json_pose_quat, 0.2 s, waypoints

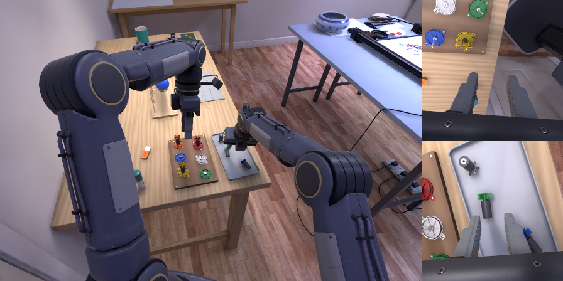R 604 214 75, 26 29 -92, 47 -87 -14, 29. L 461 321 234, -30 -6 -95, -70 -67 26, 36. Camera 46 37 722, 62 30 -73, 44 -90 0
{"right": {"position": [0.604, 0.214, 0.075], "rotation": [0.112, -0.953, -0.228, -0.166], "gripper": 0.029}, "left": {"position": [0.461, 0.321, 0.234], "rotation": [0.089, 0.904, -0.398, -0.127], "gripper": 0.036}}

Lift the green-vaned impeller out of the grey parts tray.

{"right": {"position": [0.594, 0.227, 0.062], "rotation": [0.056, -0.953, -0.247, -0.168]}, "left": {"position": [0.449, 0.320, 0.246], "rotation": [0.133, 0.914, -0.368, -0.105]}}
